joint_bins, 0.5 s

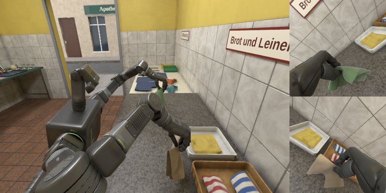R joints 143 47 -107 111 -96 78 -111, 521 -193 187, 8 -1 -100, 99 -9 8, 0, tips 16 36 124, 21 51 126, 5 50 125, -13 47 122, -27 49 109. L joints 128 70 -84 109 84 -73 32, 526 311 222, 24 -4 -97, -96 17 -24, 0, tips 15 -38 125, 22 -52 126, 4 -52 126, -13 -47 122, -27 -49 109. Torso joints 172. Base. Camera 377 -637 604, 2 91 -41, 100 -3 -3

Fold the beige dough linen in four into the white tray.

126 91 131 116 137 130 150 0 128 128 128 128 128 128 128 128 128 128 128 128 128 128 128 128 128 128 128 128 128 128 1 128 128 128 128 128 128 128 128 128 128 128 128 128 128 128 128 128 128 128
